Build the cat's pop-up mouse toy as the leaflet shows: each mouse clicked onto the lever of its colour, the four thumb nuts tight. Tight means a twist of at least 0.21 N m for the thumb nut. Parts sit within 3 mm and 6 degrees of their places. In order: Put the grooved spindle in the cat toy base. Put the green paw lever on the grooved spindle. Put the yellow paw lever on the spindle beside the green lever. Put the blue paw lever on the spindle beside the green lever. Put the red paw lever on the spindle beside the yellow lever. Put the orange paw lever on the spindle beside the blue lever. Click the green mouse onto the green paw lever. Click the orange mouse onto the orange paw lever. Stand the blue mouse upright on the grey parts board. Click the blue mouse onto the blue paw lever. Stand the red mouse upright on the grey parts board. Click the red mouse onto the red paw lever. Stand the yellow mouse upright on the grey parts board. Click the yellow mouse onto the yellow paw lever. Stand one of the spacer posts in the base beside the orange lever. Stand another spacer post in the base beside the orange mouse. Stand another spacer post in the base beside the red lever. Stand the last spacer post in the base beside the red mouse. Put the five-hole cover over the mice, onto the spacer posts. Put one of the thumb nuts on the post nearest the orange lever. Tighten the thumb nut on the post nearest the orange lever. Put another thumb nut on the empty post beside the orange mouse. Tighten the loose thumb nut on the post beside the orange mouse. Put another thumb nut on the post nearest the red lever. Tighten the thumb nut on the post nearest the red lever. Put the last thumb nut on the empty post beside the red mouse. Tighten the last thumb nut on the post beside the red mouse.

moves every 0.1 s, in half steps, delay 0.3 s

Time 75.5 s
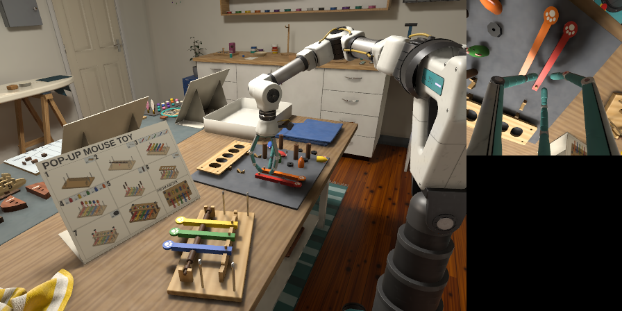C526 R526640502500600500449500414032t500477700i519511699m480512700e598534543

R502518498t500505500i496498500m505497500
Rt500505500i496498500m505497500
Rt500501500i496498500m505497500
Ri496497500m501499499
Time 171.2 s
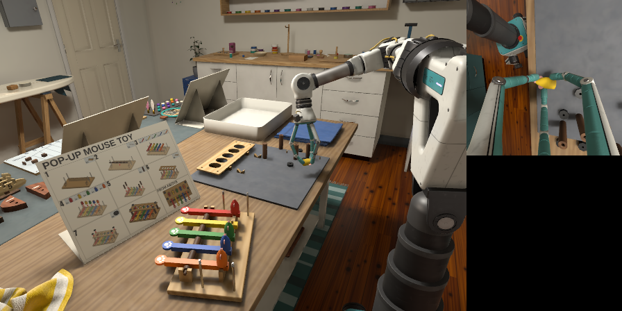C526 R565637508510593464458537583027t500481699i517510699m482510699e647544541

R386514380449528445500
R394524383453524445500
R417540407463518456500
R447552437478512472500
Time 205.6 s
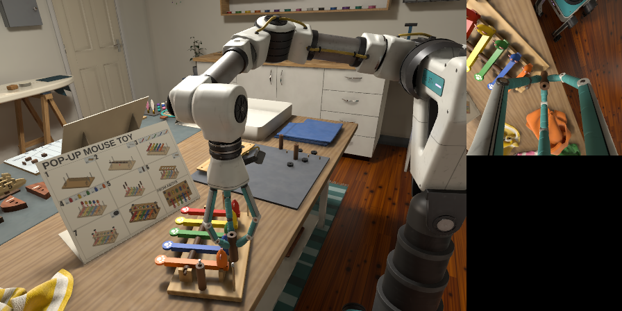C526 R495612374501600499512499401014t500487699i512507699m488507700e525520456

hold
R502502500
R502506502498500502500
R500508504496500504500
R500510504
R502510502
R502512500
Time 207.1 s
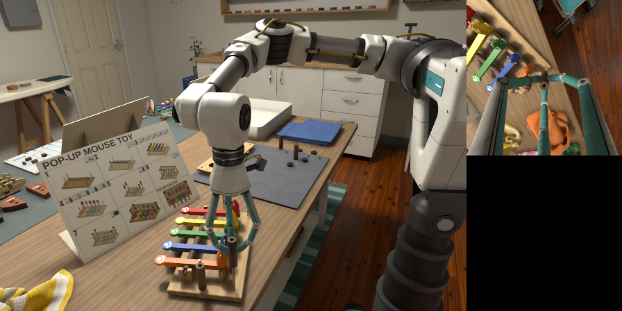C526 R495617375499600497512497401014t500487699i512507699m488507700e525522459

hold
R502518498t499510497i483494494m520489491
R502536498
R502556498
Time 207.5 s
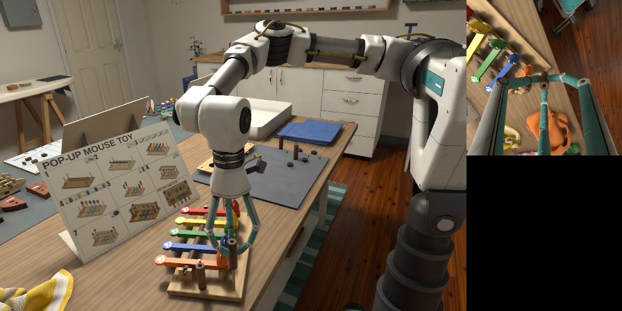C526 R495618375499600497512497401014t500487699i512507699m488507700e525523459

R500566498
R500562498
R502554498
R502540500t499510497i484492494
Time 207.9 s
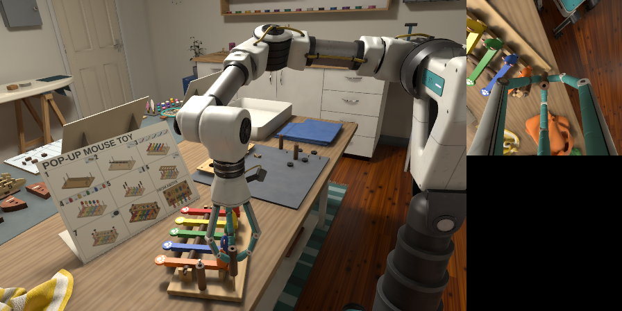C526 R495624375499600497512497401014t500488699i511508699m488507700e524526458

R502532500
R502526500
R502524500
R502516500
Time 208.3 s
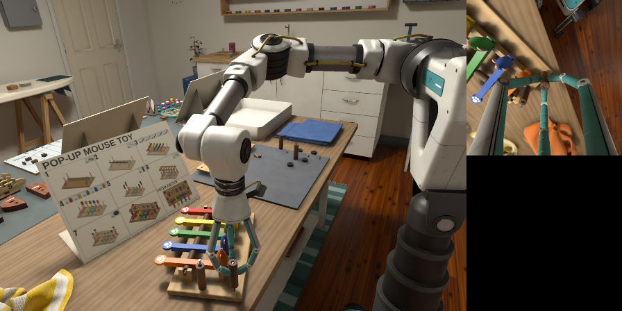C526 R495633375499600497512497401014t500488699i511508699m488507700e523531457

hold
hold
hold
hold
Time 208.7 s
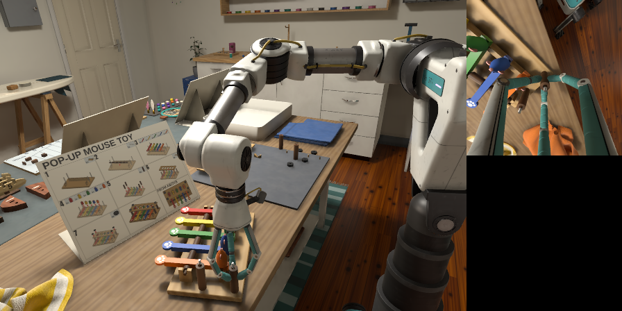C526 R495637375499600497512497401014t500488699i511508699m488507700e523534457

Rt499505498i492496497m511494496
Rt500501500i500500501m500500501
Rt500499500i501500500m499500500
R502496498t500498500i501500500m499500500
R502474498t500497500i501501499m499500499
R502444498t500497500i502501499m498501499e502466502
R502404500t500493500i506503500m495503499e506440510
R504376506
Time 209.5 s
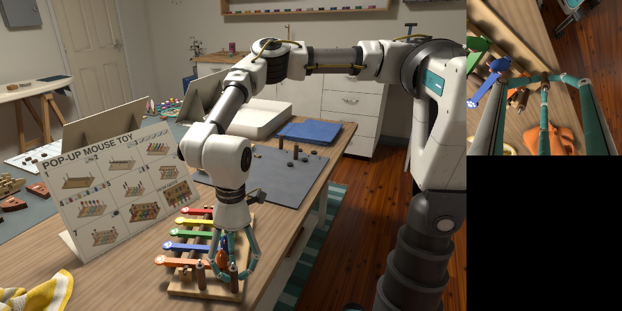C526 R495637375499600497512497401018t500486699i513509699m486508700e523534457

R514368530t500496500i503501500
R527378562t500498500i501500500
R541416597500498498500i501500500
R552456623502496498500
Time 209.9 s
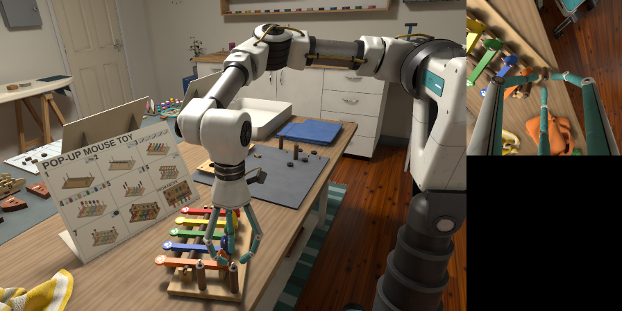C526 R495622376499600497512497401030t500479699i519512699m481511699e524525458

R558488637
R560504641502496498500
R560512643502496498500
R560516643502494498500
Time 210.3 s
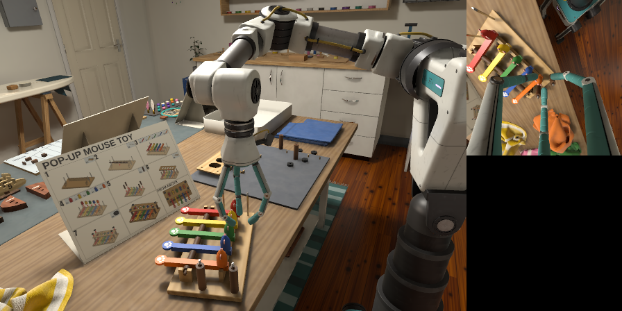C526 R501609392499600497513497401032t500478699i519512699m480511699e529515474

R560516643
R560516641502496498500e590508627
R560516641502496500500e600506619
R560516641504496500500
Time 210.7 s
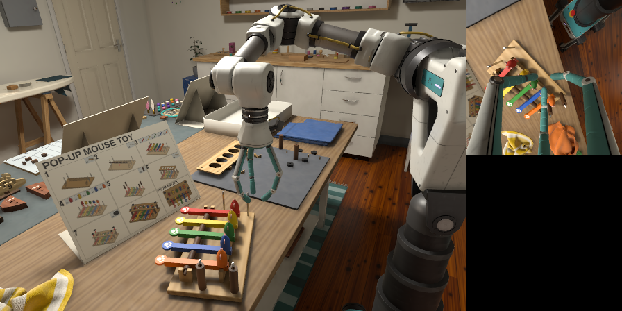C526 R511611417499600497516497401032t500478699i520512699m480511699e539514497

R560516641504496498500
R560516641502496498500
R560516643502496498500
R562516643502496500500
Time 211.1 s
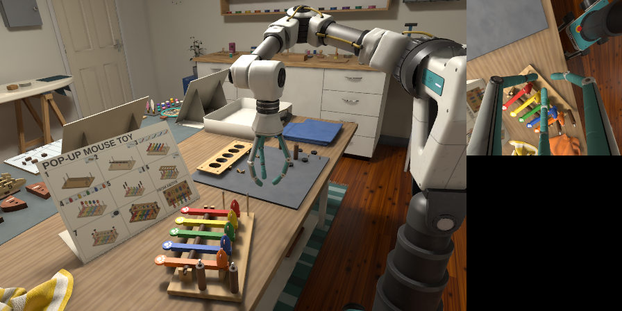C526 R520614441499600497518498402032t500478699i520512699m480511699e555515517

R562516643502494500500e659534576
R560516641
R560516641504496498500
R560514641504496498500
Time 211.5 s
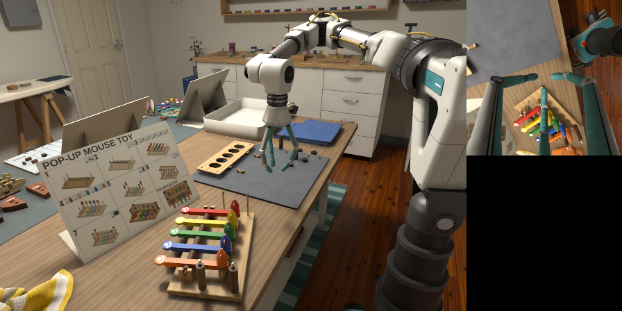C526 R530617465499600498520498402032t500478699i520512699m480511699e578521534

R560516641504496498500e660554526
R560516641502496498500e656556512
R560516643502496500500e648556502
R560516643502496500500
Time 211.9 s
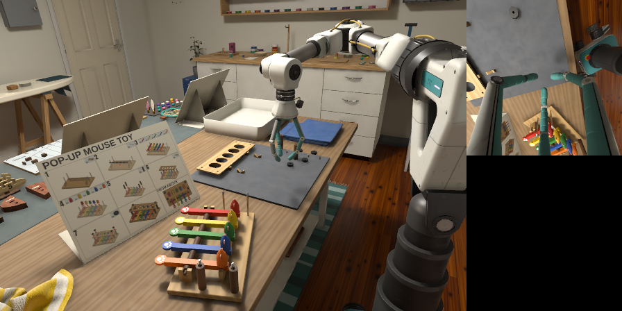C526 R540620489499600498523499403032t500478699i520512699m480511699e605528544

R560516643504496500500
R560516641504496498500
R560518641504496498500
R558520635502496498500
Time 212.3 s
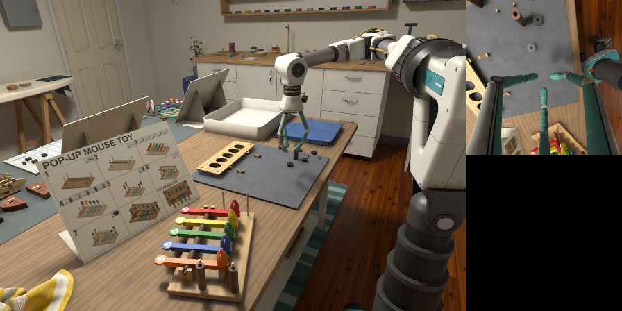C526 R549623513499600498525499403032t500478699i520512699m480511699e630537545

R550528611502496500500e556528481
R537532582e538524485
R521524546
hold
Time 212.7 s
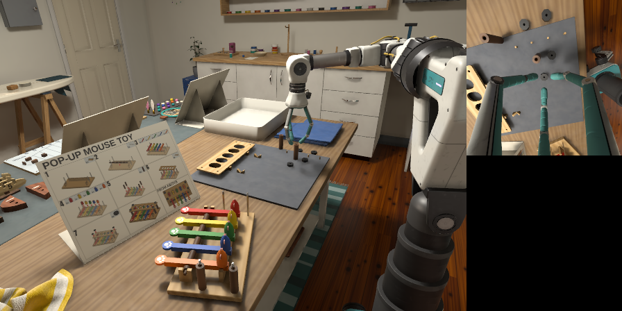C526 R559626537500600499527499404032t500478699i520512699m480511699e646544542

R504502506
hold
R502498498502500500500
hold
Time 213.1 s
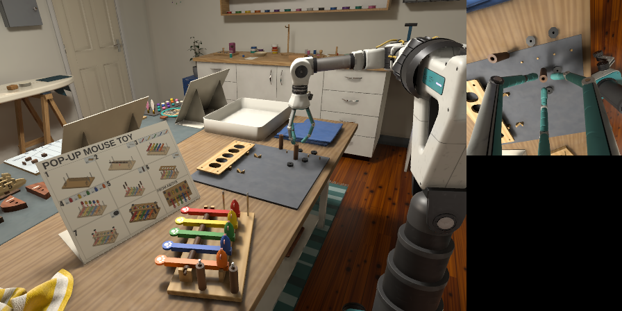C526 R562630545500600499528499404032t500478699i520512699m480511699e651547540

hold
R498514496
R496530496
R498544496
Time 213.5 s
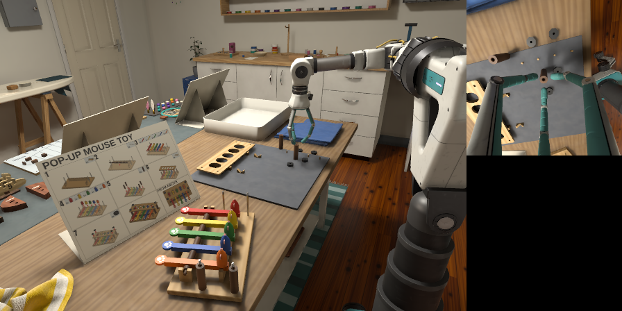C526 R562630545500600500528500404032t500478699i520512699m480511699e651547540

R498544496t500501500i499499500m502499500
R500532498t500503500i497498500m504498500
R502516498500498500500m504498500
Rt500503500i497498500m504498500
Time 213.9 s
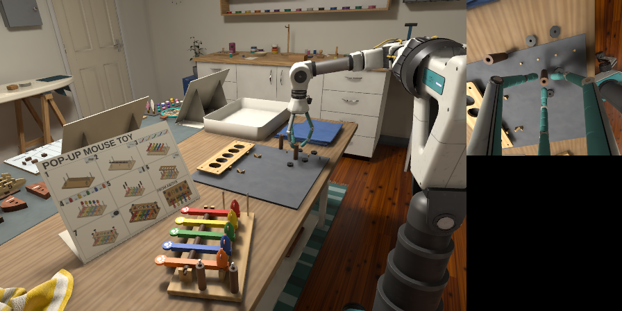C526 R562636545500600500528500404032t500478699i520512699m480511699e649546541

R502498496500500500500t500503500i497498500m504498500
Rt500503500i497498500m504498500
Rt500503500i497498500m504498500
Rt500503500i497498500m504498500
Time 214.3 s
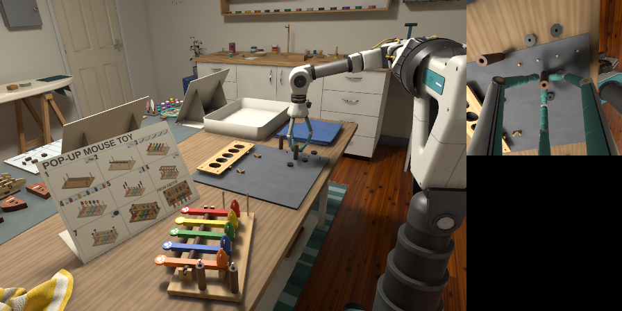C526 R562639545500600500529500404023t500481699i516509699m485509699e648546541

Rt500503500i496498500m504497500
Rt500502500i496498499m504497499
Rt500507497i490494496m510494495
Rt500512495i484491493m516490492
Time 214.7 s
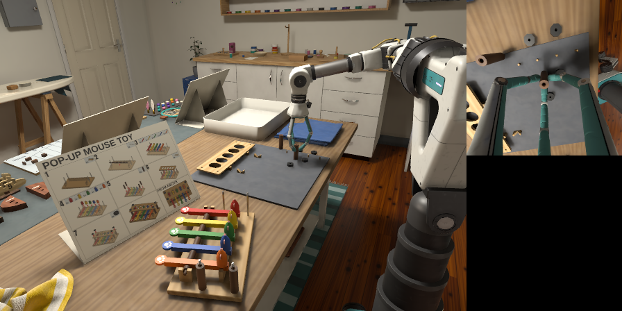C526 R562639545500600500529500404016t500484699i513508699m489507700e648546541

R500494498t500513495i484491493m516490493
R500472498t500512496m514490494
R496446492
R473434462i486490494
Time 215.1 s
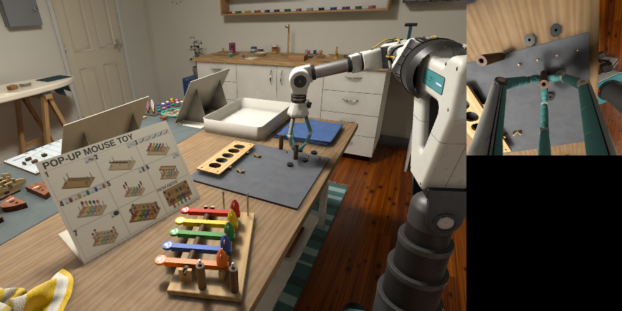C526 R562639545500600500529500404013t500485698i512507699m491506699e648546541

R447436425
R423450395
R410460379
R406466373
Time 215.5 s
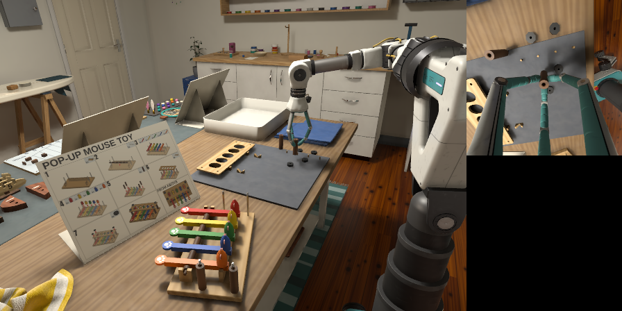C526 R559631542500600500529500404013t500485698i512507699m491506699e648546541

R404468369500500500500
R404470369
R404472369
R406472369e354446480
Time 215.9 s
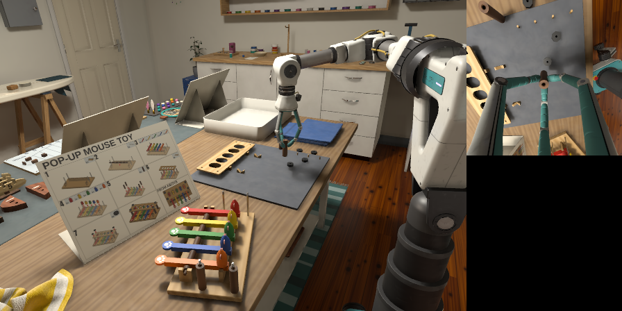C526 R544625523501600501529500404013t500485698i512507699m491506699e632538545

R406472369e352448470
R404470371e355448460
R404470371
R404470371
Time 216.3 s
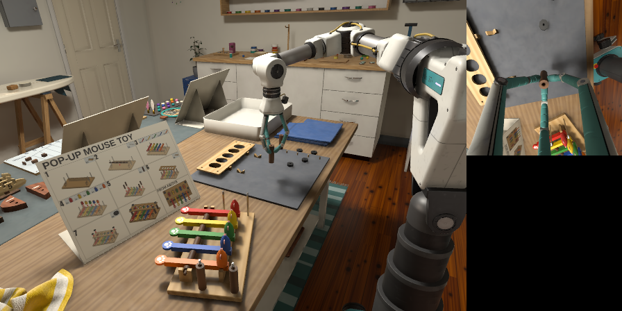C526 R528621502501600501529500404013t500485698i512507699m491506699e606530544

R406470369500500500500m514489494
R406470369
R406472369e379478416
R406472369500500502500
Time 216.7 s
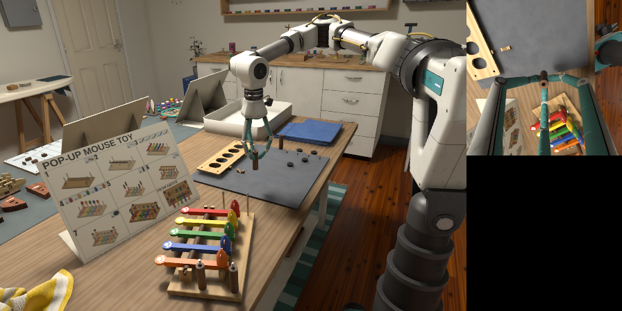C526 R510615479501600501529501404013t500485698i512507699m491506699e575521533

R408478373
R425492393
R443506421
R467510452
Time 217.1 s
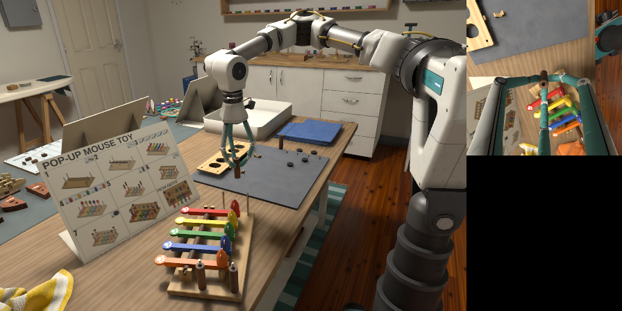C526 R496612460502600501529501404013t500485698i512507699m491506699e559518522

hold
hold
Ri486489494m513488493
hold
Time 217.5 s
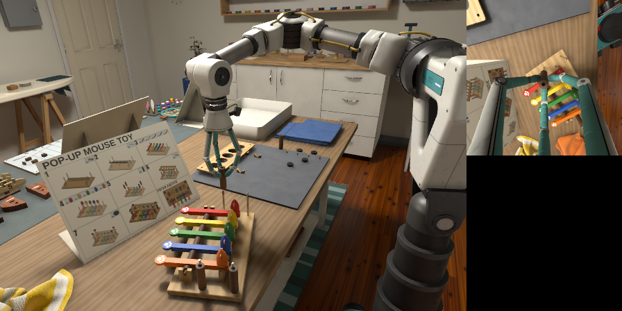C526 R487612448501600501529501404013t500485698i512507699m491506699e546519509

hold
R502500498
R504504500498500500500
R504508502496500500500
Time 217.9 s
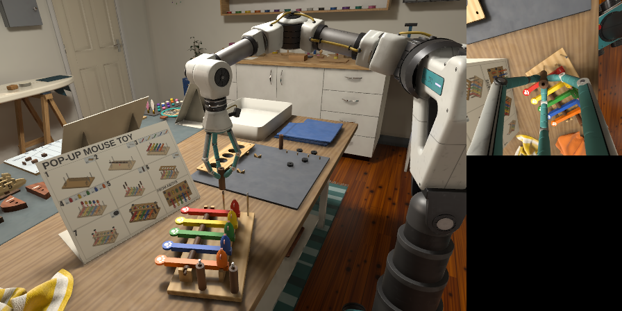C526 R486613447501600501529501404013t500485698i512506699m491505699e546519509

R504512502
R502512500
R502512496
R502512496
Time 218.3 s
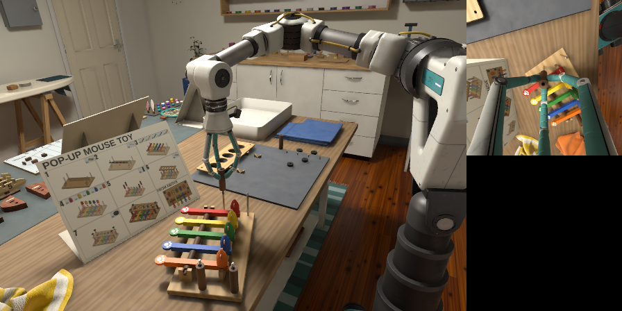C526 R486614448501600500528500404013t500485698i512506699m491505699e546520509

R502512496
R502512498
hold
hold
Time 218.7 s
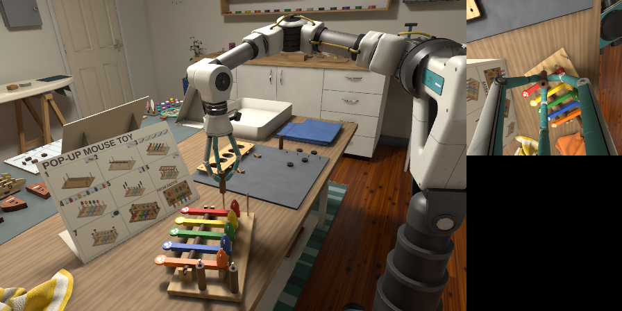C526 R487616448501600499529499404013t500485698i512506699m491505699e546521510

hold
hold
R502518498
R500538498
R500558498
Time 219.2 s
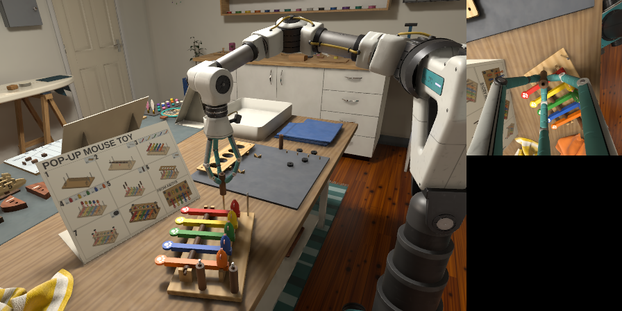C526 R487618448501600499529499404013t500485698i512506699m491505699e546522510

R500566498
R502562498
R502552500
R502540500
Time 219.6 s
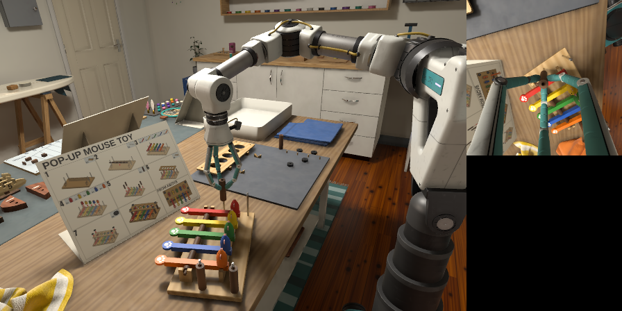C526 R486624448501600499529499404013t500485698i512506699m491505699e545525510

R502532500e496516498
R502528500e496508496
R502524500e496510496
hold
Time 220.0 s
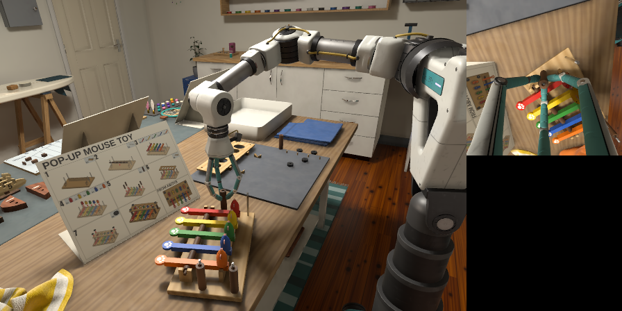C526 R487633448501600499529499404013t500485698i512506699m490505699e544530509

R502508500
hold
Ri487489494m512488494
hold
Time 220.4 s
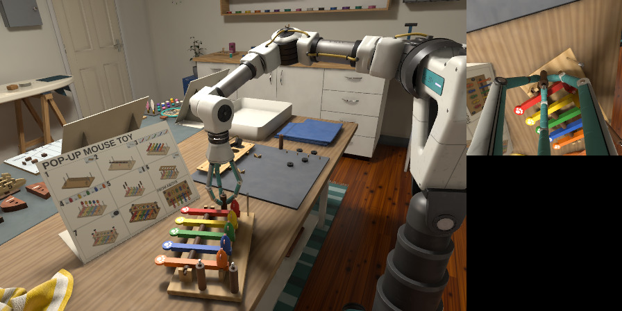C526 R487637448501600499529499404013t500485698i512506699m490505699e543531508

hold
Rt500506498i493494497m506494497
R500498500500498500500t500501500i500500501m501500500
Rt500499500i501500500m499500500
R500494498500500500500t500498500i501500500m499500500
R502474498t500497500i501500499m498500500
R502444498t500497500i502501500m498501500
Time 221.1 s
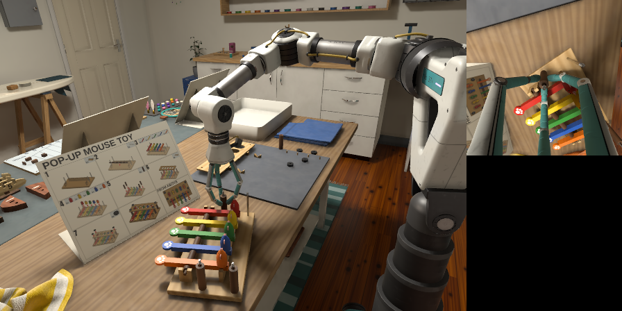C526 R487637448501600499529499404016t500484698i513507700m490507699e543531508

R502406498t500496501i505503500m493504500
R506376504
R518368526502498500500
R533378556502494500500t500499500i502501500m498501500
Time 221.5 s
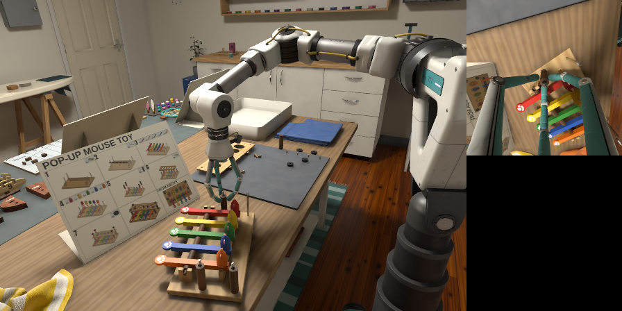C526 R486632448501600499529499404022t500481698i515508699m487508699e544530509

R549418589502492500500t500499500
R560458613500490500500t500499500
R566492629500490498500e603506587
R570510635500490498500e607514581
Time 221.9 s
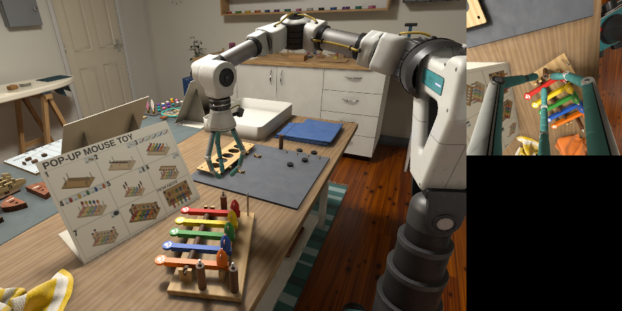C526 R489612454500600500530500405031t500478699i519511699m481511699e550520513

R570516635500490500500e615516576
R572520633502488500500e617528570
R570518633502488500500e619528562
R572522633502488498500e615532552
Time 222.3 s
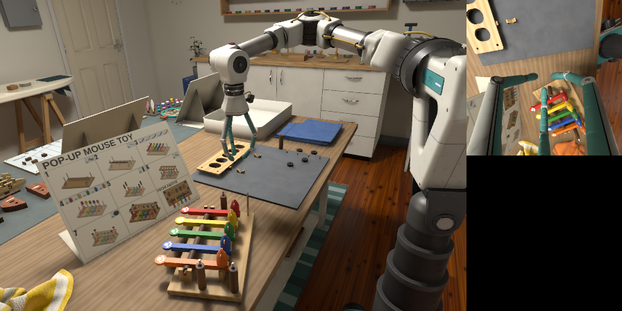C526 R500610475500600499536499407032t500477699i520511699m480511699e566519528

R570520635502490500500
R570520635502490500500
R572520635502490500500
R572520635502490500500
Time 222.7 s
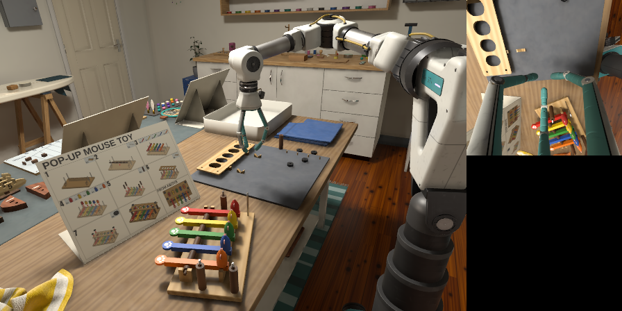C526 R511614498500600499542499409032t500477699i520511699m480511699e586523538

R570520635502488500500
R570520635502488500500
R572520635502488498500
R572520635502490498500
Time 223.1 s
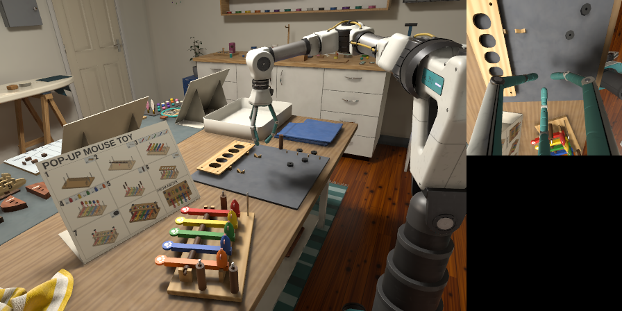C526 R523618521499600500547500412032t500477699i520511699m480511699e606529544

R570520635502490500500
R570520635502490500500
R570522635502490500500
R568524629502490500500
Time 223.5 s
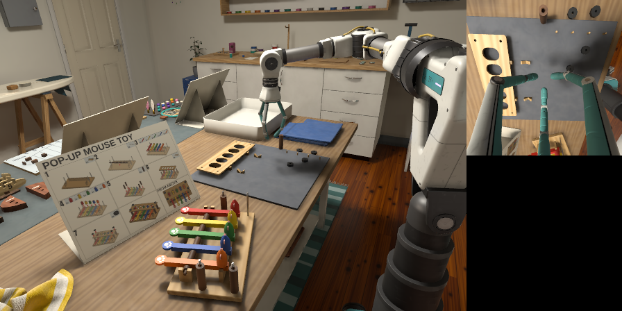C526 R534621544500600500553500415032t500477699i520511699m480511699e621535546

R555530605502492500500
R541534575502494500500
R525524542
R512512518
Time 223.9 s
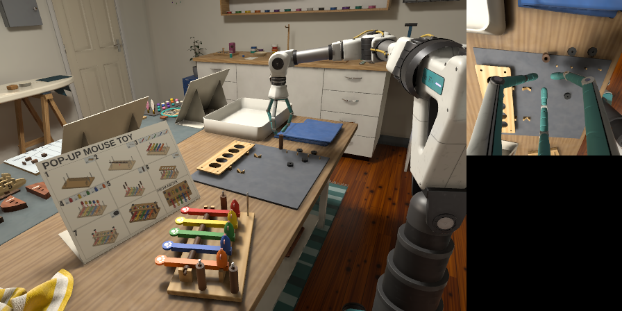C526 R545626566500600500558500418032t500477699i520511699m480511699e631538545

hold
hold
hold
hold
